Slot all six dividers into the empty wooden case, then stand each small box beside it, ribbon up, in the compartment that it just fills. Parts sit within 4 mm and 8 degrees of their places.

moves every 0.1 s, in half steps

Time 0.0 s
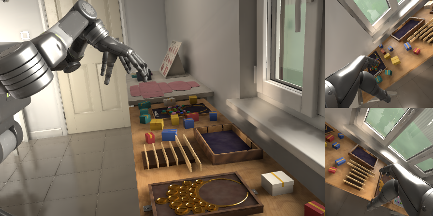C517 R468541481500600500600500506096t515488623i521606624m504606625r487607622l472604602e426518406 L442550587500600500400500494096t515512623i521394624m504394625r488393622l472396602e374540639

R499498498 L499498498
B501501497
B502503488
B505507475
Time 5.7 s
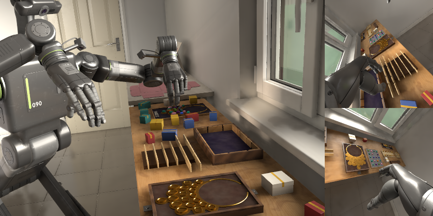C517 R448552427500600500580500440096t515488623i521606624m504606625r487607622l472604602e370531396 L503570516500600498480502598036t515480624i524431626m506428625r490460566l479461560e482561605

L517522475499562498500t500490500i500506500m500505500
L517522475499560498500t500491500m500505500
L514522475499560498500t500498499i500505499m500502499l500500499
L514522475497562500500t499500500i500502500m500502500
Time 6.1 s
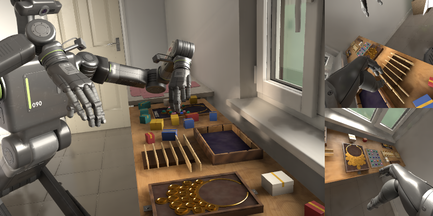C517 R448552427500600500580500440096t515488623i521606624m504606625r487607622l472604602e370531396 L507576510499600497528503596016t515469624i524439626m506437625r490460566l479461560e486566593

L514520475497560500500t500499500i500501500
L515522476498562501500t500494499i499502499m500502499r500500499
L515522476500562500500t500497500i500499500m500501500r499500500l500500501e522490426
L515522474500562500500i500499500e524470435
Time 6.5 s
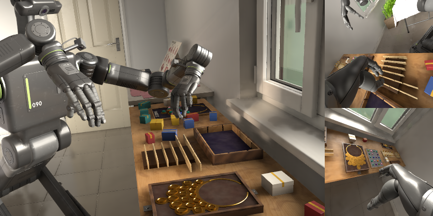C517 R448552427500600500580500440096t515488623i521606624m504606625r487607622l472604602e370531396 L511581505496600497566505575011t515466624i523441625m506439625r490460565l478461559e491567578

L515520474497560500500t500501501r500500501e524454442
L514522475497560500500e522452439
L515528476498558501500e516456431
L513536478500554500500e511464427
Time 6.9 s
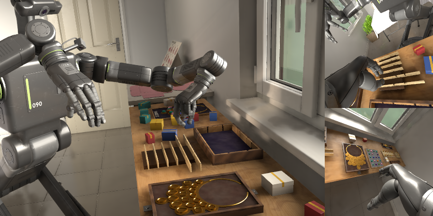C517 R448552427500600500580500440096t515488623i521606624m504606625r487607622l472604602e370531396 L514587500494600498591507541013t515467625i524439625m506439625r490460566l478461560e495558565

L513546480500548500500e506470434
L508550487500536500500e502480449
L504546492499522498500e499488468
L502534496499510498500e498496484
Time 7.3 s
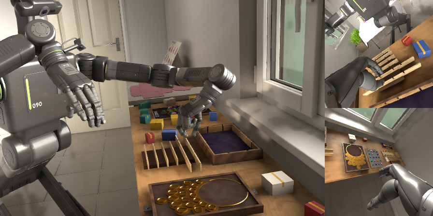C517 R448552427500600500580500440096t515488623i521606624m504606625r487607622l472604602e370531396 L516596497493600499598507516013t515467625i524439625m506439625r490460566l478461560e495553555

L500526500e498502491
R498498501 L498518501
L498510501
hold
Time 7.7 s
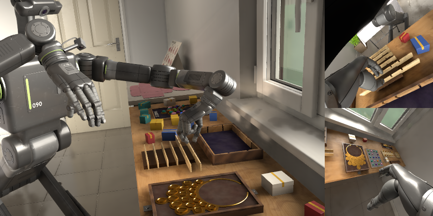C517 R448552427500600500580500440096t515488623i521606624m504606625r487607622l472604602e370531396 L516601497493600499599507514013t515467625i524439625m506439625r490460566l478461560e495554554

L498500501
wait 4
L496496501
hold
L496496501
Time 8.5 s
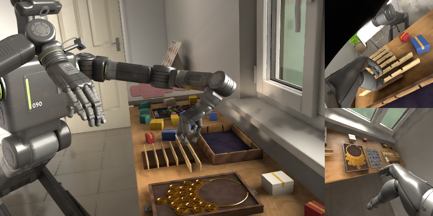C517 R448552427500600500580500440096t515488623i521606624m504606625r487607622l472604602e371531396 L516601497493600499599507515013t515467625i524439625m506439625r490460566l478461560e495554555

hold
hold
hold
L501508502
L501518502
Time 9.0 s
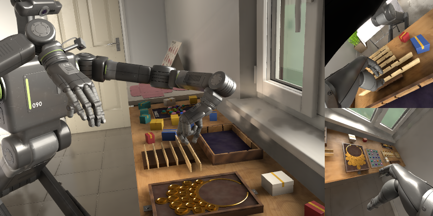C517 R448552427500600500580500440096t515488623i521606624m504606625r487607622l472604602e371531396 L516602497493600499599507515013t515467625i524439625m506439625r490460566l478461560e495555555

L500526500
L497528500t500496500i500503500m500503500
L498524501t500494500i500505500m500505500
L498516501t500494500i500505500
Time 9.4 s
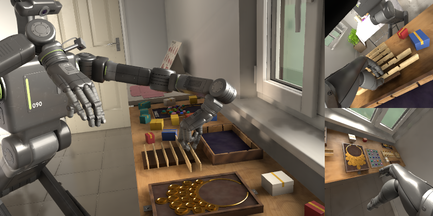C517 R448552427500600500580500440096t515488623i521606624m504606625r487607622l472604602e371531396 L517608497493600499599507515006t515463625i524443626m506442625r490460566l478461560e495557554

L498506501t500494500i500505500m500505500
Lt500495500i500505500m500505500
Lt500499500i500501500m500505500
Lt501492497i499503498m500502498r500500499l501500499
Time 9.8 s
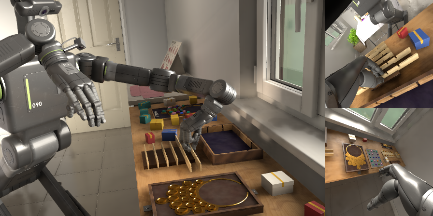C517 R448552427500600500580500440096t515488623i521606624m504606625r487607622l472604602e370531396 L516608497493600499599507515001t515462626i524445626m506446626r490460566l478461560e494557553

Lt502483493i498507497m500505496r500500497l501499498
L497488500t503475489i498510495m500508494l501500497
L497466500t503476489i497512495m499510494r500500497l501500497
L501440502498492501500t502477490r500500497l501500497
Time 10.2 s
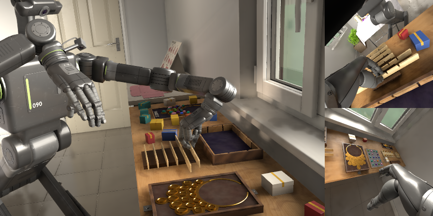C517 R448552427500600500580500440096t515488623i521606624m504606625r487607622l472604602e371531396 L516605497493600499599507515000t515458624i524445625m506445625r490460563l479461557e495557554

L509420506498476501500m499511495r500500497
L518430511500454503500r500500497l500500498
L526460515498434504500r500500497l500500498e504490562
L532490519498422507500e498504578
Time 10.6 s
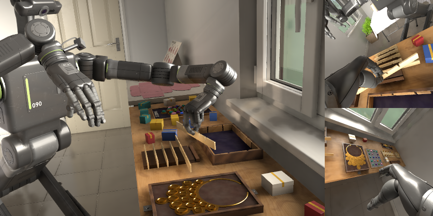C517 R448552427500600500580500440096t515488623i521606624m504606625r487607622l472604602e370531396 L521594499492600496587509548000t515459624i523445625m507445625r491460559l479461554e496553562

L534498519496420505500r500499497l500499498e493510585
L536500518495418504500e488512591
L533496518494418502500
L533498518494416502500r499499499l500499499
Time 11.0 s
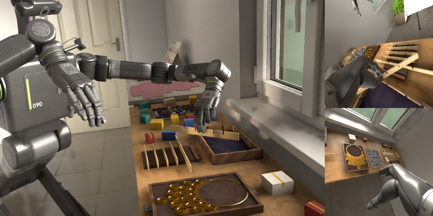C517 R448552427499600500580501440096t515488623i521606624m504606625r487607622l472604602e371532396 L528594502494599489546513588000t515459624i523445625m507445625r491459557l479460552e494555581

L532498519494418502500
L533498518496418501500
L532498516494420499500r500498499l500499499
L531498515493420498500e477478559
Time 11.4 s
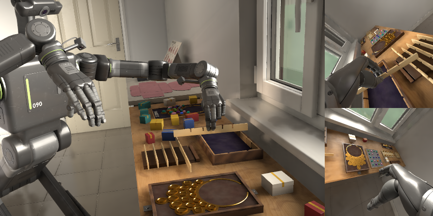C517 R448552428500600500580500440096t515488623i521606624m504606625r487607622l472604602e371531396 L536594505502599484491516598000t515459624i523445625m507445625r490458556l478458551e489554596

L528498514493420498500
L528496514493422498500
L527496513494424499500
L528496511496424498500e495512504
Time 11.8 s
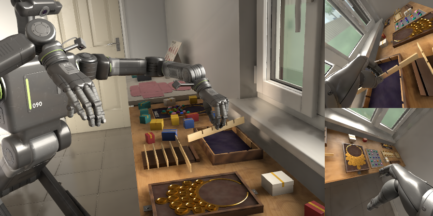C517 R448552428500600500580500440096t515488623i521606624m504606625r487607622l472604602e371531396 L542594508512598484442520579000t515459624i523445625m507445625r490457556l478458551e485550604

L530496513496422495500
L532498513496418495500
L534496512497416492500
L534496512498416494500
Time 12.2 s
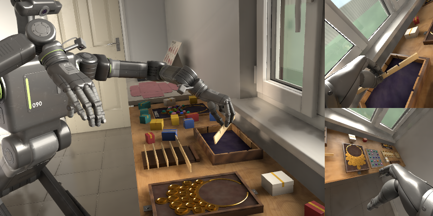C517 R448552428500600500580500440096t515488623i521606624m504606625r487607622l472604602e371531396 L549594511521597490412524542000t515459624i523445625m507445625r490457556l478458551e487555600

L531498512500422493500
L527504513501430494500
L520510510502444496500
L512516506502460499500
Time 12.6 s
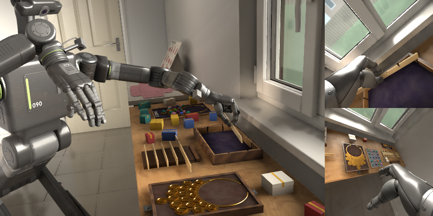C517 R448552427500600500580500440096t515488623i521606624m504606625r487607622l472604602e371531396 L555595514527596502404528493000t515459624i523445625m507445625r490457556l478458551e491560587

L505518504
L501518502
L498514501502498499500
L497510500
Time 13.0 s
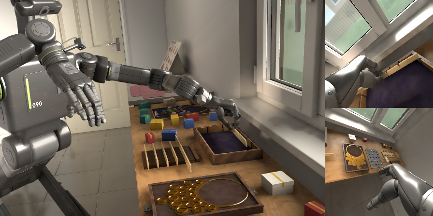C517 R448552428500600500580500440096t515488623i521606624m504606625r487607622l472604602e370531396 L556599514527596504405528488000t515459624i523445625m507445625r490457556l478458551e491562584

L497504500t504478491i498511496m499511494e502496499
L497502500
hold
hold
hold
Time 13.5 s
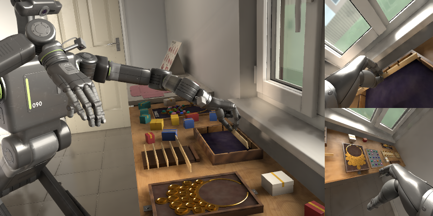C517 R448552427500600500580500440096t515488623i521606624m504606625r487607622l472604602e370531396 L556600514528596504405528488000t516459624i523445626m507445625r490457556l478458551e491562584

L498498497498502497500
L498500494498502494500
L498502494
L499504496502500496500
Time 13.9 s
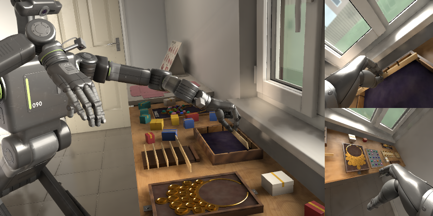C517 R448552427500600500580500440096t515488623i521606624m504606625r487607622l472604602e370531396 L556600513530595503405530488000t516459624i523445626m507445625r490457556l478458551e491563584

L499504498
L497504500
L496502501
L493500500500502500500
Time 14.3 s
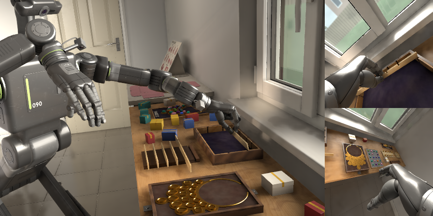C517 R448552427500600500580500440096t515488623i521606624m504606625r487607622l472604602e370531396 L556602513531595504406531488000t516459624i523445626m507445625r490457556l478458551e491563583

L493500500500504500500
L493500500
L496498498
L502498496500498500500
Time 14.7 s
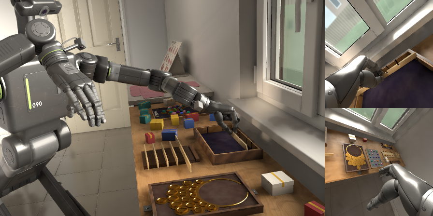C517 R448552427500600500580500440096t515488623i521606624m504606625r487607622l472604602e371531396 L555602513531595503405531490000t516459624i523445626m507445625r490457556l478458551e490564584

L505498496497498500500
L504500499497498500500
L500500500496498498500
L496500501496500501500
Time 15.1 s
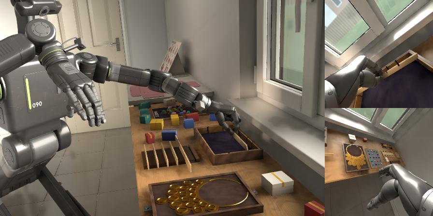C517 R448552427500600500580500440096t515488623i521606624m504606625r487607622l472604602e371531396 L556603512531595502406531488000t516459624i523445626m507445625r490457556l478458551e491564583

L494500502498500507500
L497498502498500514500
L501498502497500520500
L506498501497500522500
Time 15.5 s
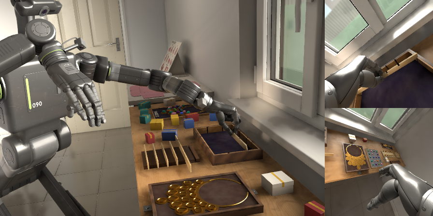C517 R448552427500600500580500440096t515488623i521606624m504606625r487607622l472604602e370531396 L556603512523597500403523488000t516459624i523445626m507445625r490457556l478458551e491563584

L511498502498500521500
L513498500499500516500
L508496501500500510500
hold
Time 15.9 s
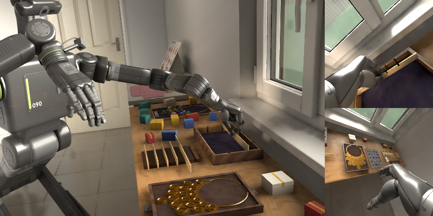C517 R448552427500600500580500440096t515488623i521606624m504606625r487607622l472604602e370531396 L558603512511599499401511487000t516459624i523445626m507445625r490457556l478458551e492562581

L497498502
L494498502
hold
hold
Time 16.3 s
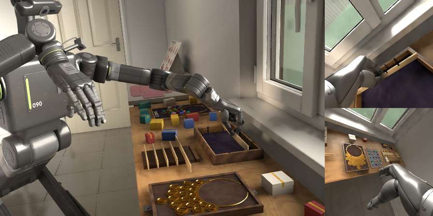C517 R448552427500600500580500440096t515488623i521606624m504606625r487607622l472604602e370531396 L557603513511599499401511487000t516459624i523445626m507445625r490457556l478458551e492562582

hold
L496500501t502478490
L496504501
L497508500
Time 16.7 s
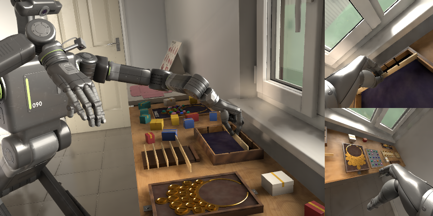C517 R448552427500600500580500440096t515488623i521606624m504606625r487607622l472604602e370531396 L557604513511599499401511488000t516458624i523445626m507445625r490457556l478458551e492562582

L497510500
L496512501
L496512501
L496510501
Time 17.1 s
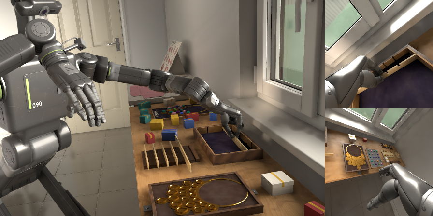C517 R448552427500600500580500440096t515488623i521606624m504606625r487607622l472604602e370531396 L557607513511599499401510487000t516459624i523445626m507445625r490457556l478458551e491563581

L497506500
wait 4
Lt501484494i499508497m499508496
Lt500494498i500503499m499503499
L498494501t500501500i500499500m500499500
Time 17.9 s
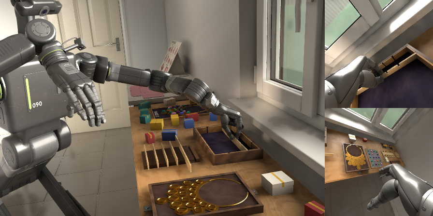C517 R448552427500600500580500440096t515488623i521606624m504606625r487607622l472604602e370531396 L557608513511599499401511487000t515460625i524445626m507445625r490457556l478458551e491564581

Lt500501500
L497492500t500501500i499498500m500498500
L497486500t500502500i499497500m500498500
L499462498t500506500i500495500m500494500r500501501l500501501
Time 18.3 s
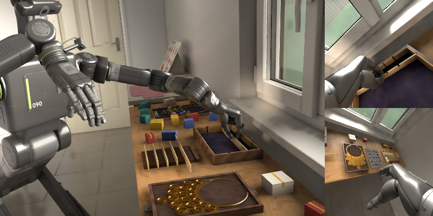C517 R448552427500600500580500440096t515488623i521606624m504606625r487607622l472604602e370531396 L557606513511599499401510487005t515462625i523442626m507442625r490457556l478458551e491564582

L493440498m500495500r500501502e507474500
L458432487i501498500m500498500r500502506l501502505
L417442472501498502500m499500500r500501504l501501503
L383464460501498504500r500501507l501501506
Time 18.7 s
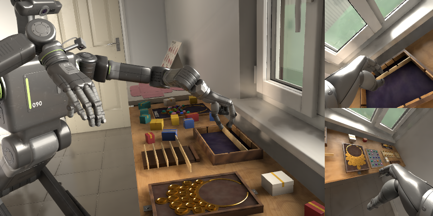C517 R448552428500600500580500440096t515488623i521606624m504606625r487607622l472604602e370531396 L549595510511599499401510487013t515467625i524439626m507439625r490459561l479460555e492560582

L370486452
L360500449502500503500r500501504l500501504e504516462
L365504453502498503500e504518452
L385512459502498503500e500522450
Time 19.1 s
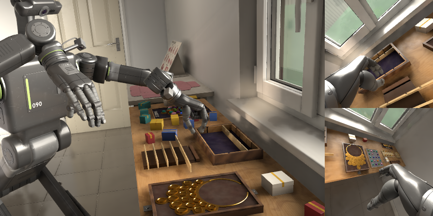C517 R448552427499600500580501440096t515488623i521606624m504606625r487607622l472604602e371531396 L523594501509600500401509486013t515467625i524439626m506439625r490460566l478461559e493562575

L405522466501500504500
L437528479501500504500
L466528491
L485522496
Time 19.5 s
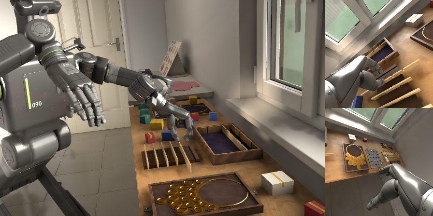C517 R448552427500600500580500440096t515488623i521606624m504606625r487607622l472604602e370531396 L508600496507600501401507486013t515467625i524439626m506439625r490460566l478461559e492567569

L494514499
hold
L500500500
hold
hold
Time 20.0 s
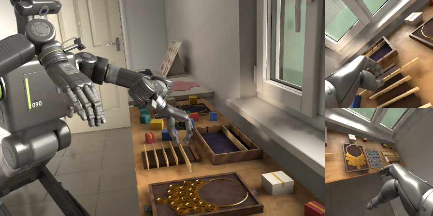C517 R448552427500600500580500440096t515488623i521606624m504606625r487607622l472604602e370531396 L508601495507600501401507486013t515467625i524439626m506439625r490460566l478461559e491568569

hold
L498508501
L498518501
L500526503
L501528502t500496499i500504499m500502500
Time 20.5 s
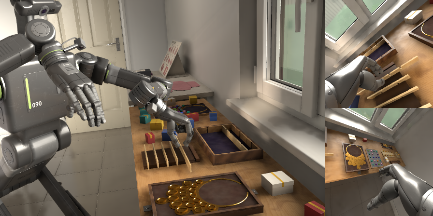C517 R448552427500600500580500440096t515488623i521606624m504606625r487607622l472604602e370531396 L508604496507600501401507486013t515467625i524439626m506439625r490460566l478461559e491570569

L500524500t500494499i500507499m500504500
L497516500t500494500i500506500m500504500
L498508501i500505500m500505500
L498502501t500497500i500505500m500505500
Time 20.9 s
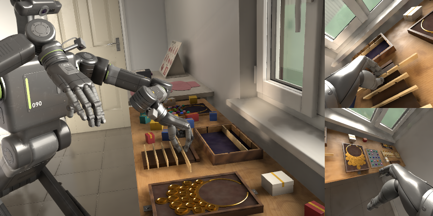C517 R448552427500600500580500440096t515488623i521606624m504606625r487607622l472604602e370531396 L508608495507600501401507486003t515462625i524445626m506443625r490460566l478461559e490572570

L498498501t500501500i499500500m500505500
Lm500505500
Lt500489497i498505498m500502498l501500499
L498488501t502479492i498510496m499505496r500500497l501499498
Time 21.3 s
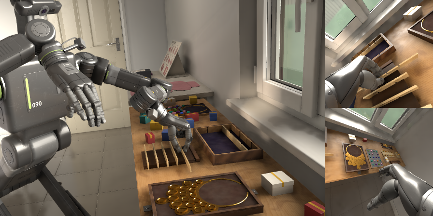C517 R448552427500600500580500440096t515488623i521606624m504606625r487607622l472604602e370531396 L508609496507600501401507486002t515463625i523446626m506447626r490460566l479461559e490572570

L498470501t503474489i498512495m499508494l501500497
L509444506500500497500m499510495r500500497l501500497e513472498
L524422515501500494500t502478491i497512495r500500497l500500498e516458505
L551428529502500489500r500500497l500500498
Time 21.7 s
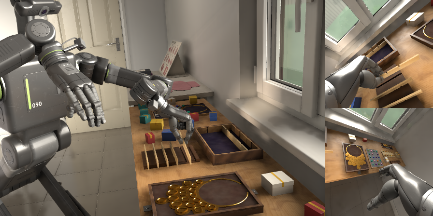C517 R448552427500600500580501440096t515488623i521606624m504606625r487607622l472604602e371531396 L511599497509600501401509486000t515460624i524447625m506446625r490460562l479461556e492567570

L585458547502500483500i497512495r500500497l500500498
L605490557503500480500
L605502557503500480500r500499497l501499498
L586508548502502483500e493486548
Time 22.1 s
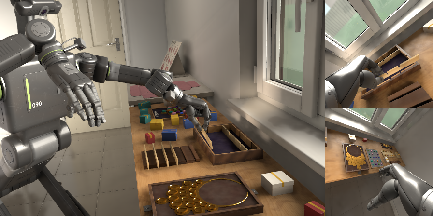C517 R448552427500600500580500440096t515488623i521606624m504606625r487607622l472604602e370531396 L530594507520598503403521486000t515460624i524447625m506446625r491460559l479461554e492562581

L565512537502502486500
L538514521502500489500r499499498l500499499
L514518509
L501516502
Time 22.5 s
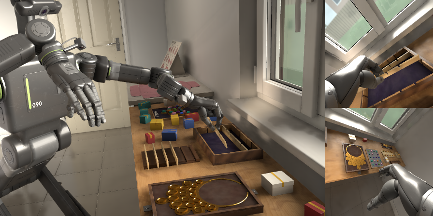C517 R448552427500600500580500440096t515488623i521606624m504606625r487607622l472604602e370531396 L540597512527596504405528487000t515460624i524447625m506446625r490459557l479459552e491561585

L497512500t503478491i496512495r500498499l499499499
L497508500
L497504500
hold
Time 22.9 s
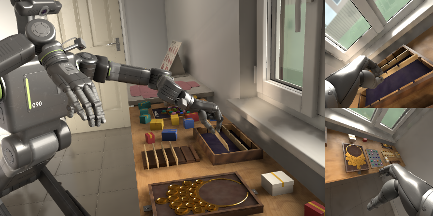C517 R448552427500600500580500440096t515488623i521606624m504606625r487607622l472604602e370531396 L540600512528596504405528487000t515460624i522446626m506446625r490457556l478458551e490562585

hold
L498498501
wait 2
L499498496496500501500
L498500491
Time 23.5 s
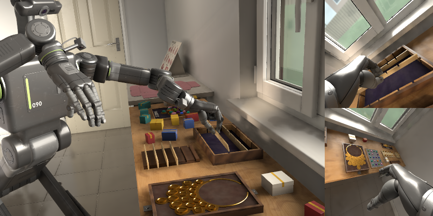C517 R448552427500600500580500440096t515488623i521606624m504606625r487607622l472604602e370531396 L540600511527596502405527486000t515460624i522446626m506446625r490457556l478458551e490563585

L500502493
L499502496
L500504497501500502500
L499504498
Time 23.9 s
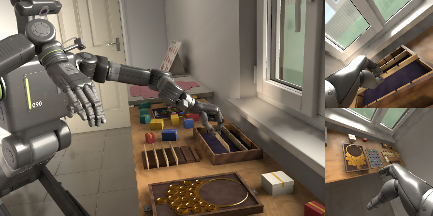C517 R448552427500600500580500440096t515488623i521606624m504606625r487607622l472604602e370531396 L541601510526596503405526486000t515460624i522446626m506446625r490457556l478458551e491563584

L494504499500502500500
L493502500
L493500500500504500500
L493498500
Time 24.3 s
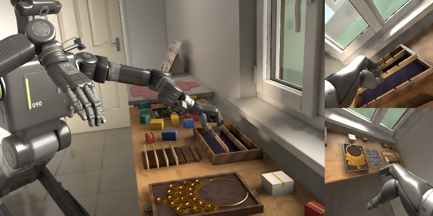C517 R448552427500600500580500440096t515488623i521606624m504606625r487607622l472604602e370531396 L540602510526596502404526488000t515460624i522446626m505446625r490457556l478458551e490563585

L496498498
L502498499500498500500
L506500498497498500500
L504500499496498498500
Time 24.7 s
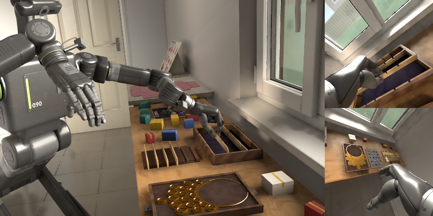C517 R448552427500600500580500440096t515488623i521606624m504606625r487607622l472604602e370531396 L540603510526596501404526487000t515460624i522446626m505446625r490457556l478458551e490564585

L498500501496498498500
L496500501497500500500
L496500501498500507500
L497498500497500512500
